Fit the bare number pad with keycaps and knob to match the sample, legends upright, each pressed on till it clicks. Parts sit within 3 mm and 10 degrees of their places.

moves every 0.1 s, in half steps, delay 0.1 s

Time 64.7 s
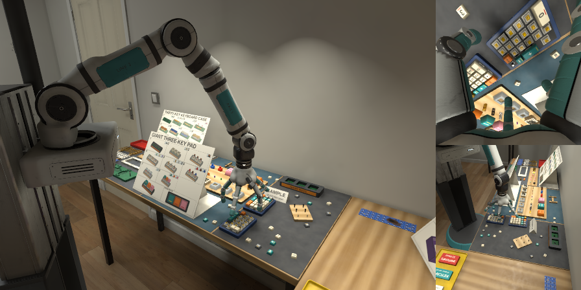C520 R521637475500600500427500569129t500427647i613463629m543559647r457558647l388464630e470489454

R496500505500514500500t500506500m493491500r507491500
R496500505500514500500t500507500m493491500r507491500
R497500504502514499500t500508500m493490500r507491500
R497500504502514499500t500508500m493490500r507490500
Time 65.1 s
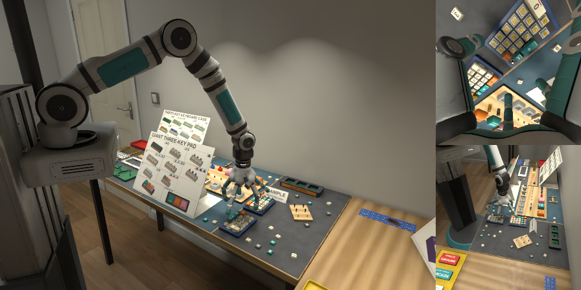C520 R521638477500600500435500576107t500434647i613463629m535548647r465548647l388464630e469490455

R497500504500514500500t500508500m493490500r507490500
R497500506500514500500t500508500m493490500r507490500
R497500506500514500500t500508500m493490500r507490500
R497500506500514500500t500509500m493490500r507490500
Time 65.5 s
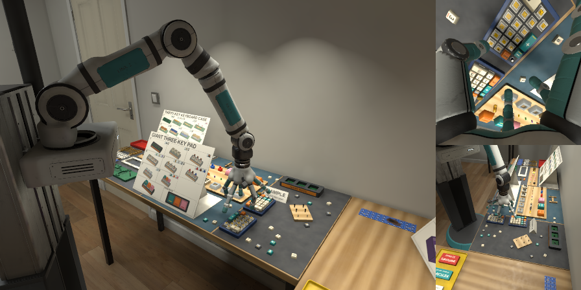C520 R520638478500600500444500583082t500444647i613463629m527537647r473537647l388464630e469490456

R496500505500514500500t500510500m497495500r503495500
R497498504500514500500t500511500m497495500r503495500
R498498505500514500500t500512500m498497500r502497500
R497500506500514500500t500512500
